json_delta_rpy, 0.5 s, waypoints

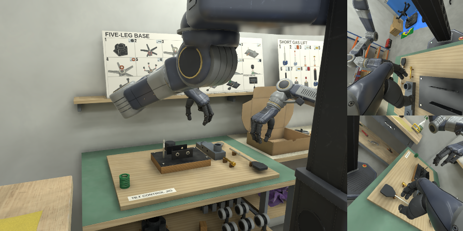R 449 -157 132, 0 0 -100, -20 98 0, 21, tips 15 29 124, 23 65 126, 6 65 126, -10 40 66, -21 39 60. L 495 111 215, 25 -6 -97, 63 77 11, 55, tips 15 -12 124, 24 -82 125, 6 -82 125, -10 -40 66, -21 -39 60. Base. Camera -419 366 448, 96 -16 -22, -17 -99 1

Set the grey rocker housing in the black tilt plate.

{"right": {"position": {"x": 0.0, "y": -0.4, "z": -0.1}, "thumb": {"thumb_x": -0.1, "thumb_y": -0.2, "thumb_z": 0.0}, "index": {"index_x": 0.5, "index_y": 0.8, "index_z": -0.4}, "middle": {"middle_x": -0.2, "middle_y": -0.7, "middle_z": -0.2}, "little": {"little_x": 0.3, "little_y": 0.0, "little_z": 0.6}}, "left": {"position": {"x": 37.9, "y": -94.2, "z": -65.1}, "rotation": {"roll": 9.4, "pitch": -3.3, "yaw": -31.5}, "thumb": {"thumb_x": 0.0, "thumb_y": 0.2, "thumb_z": 0.0}, "index": {"index_x": 0.0, "index_y": 0.3, "index_z": 0.0}, "middle": {"middle_x": -0.1, "middle_y": 0.4, "middle_z": 0.0}, "ring": {"ring_x": 0.0, "ring_y": 0.0, "ring_z": 0.1}, "little": {"little_x": 0.3, "little_y": 0.0, "little_z": 0.0}}, "base": {"forward": 0.0, "left": -0.2, "turn_left": 0.0}}
